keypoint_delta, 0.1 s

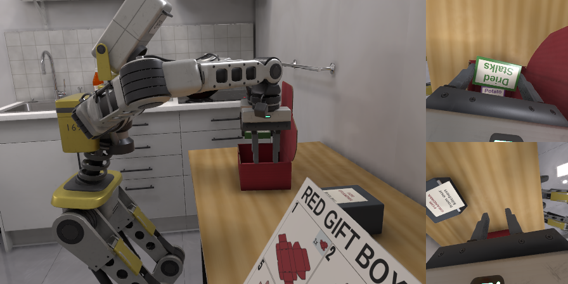R 118 265 818, 0 100 0, -100 0 3, 36. L 145 295 1200, 4 94 34, 99 0 -13, 89. Base. Camera 428, -1 26 97, 100 4 0

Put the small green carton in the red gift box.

R500500500 L501508469488500509495500488
